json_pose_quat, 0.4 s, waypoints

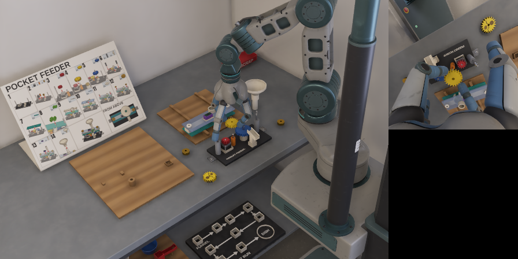R 438 80 115, 0 1 -100, 95 31 0, 38, tips 0 -29 157, 102 0 153, 0 28 157, -102 0 153. Base. Camera -590 934 1148, 65 -44 -62, -61 -79 -8
{"arm": {"position": [0.438, 0.080, 0.115], "rotation": [0.001, -0.586, -0.810, -0.003], "gripper": 0.038, "thumb": [0.000, -0.029, 0.157], "index": [0.102, 0.000, 0.153], "middle": [0.000, 0.028, 0.157], "ring": [-0.102, 0.000, 0.153]}, "base": [0.000, 0.000, 0.000]}

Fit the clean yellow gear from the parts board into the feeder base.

{"arm": {"position": [0.437, 0.078, 0.077], "rotation": [0.000, -0.587, -0.810, -0.001], "gripper": 0.023, "thumb": [0.000, -0.025, 0.155], "middle": [0.000, 0.022, 0.155]}}
